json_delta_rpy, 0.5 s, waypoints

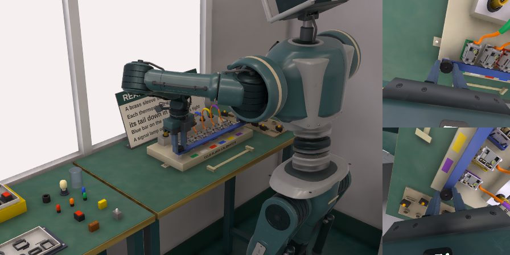R 402 -200 71, 0 0 -100, 74 67 0, 28. L 402 156 70, 0 0 -100, -1 -100 0, 29. Base. Camera -692 1211 849, 64 -65 -42, -71 -70 0

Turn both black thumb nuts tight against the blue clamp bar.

{"right": {"position": {"x": 0.9, "y": 0.3, "z": 1.0}, "rotation": {"roll": 0.0, "pitch": 0.0, "yaw": -56.9}, "grip": 0.21}, "left": {"position": {"x": -0.9, "y": -0.2, "z": 0.9}, "rotation": {"roll": 0.0, "pitch": 0.0, "yaw": -57.9}, "grip": 0.21}}
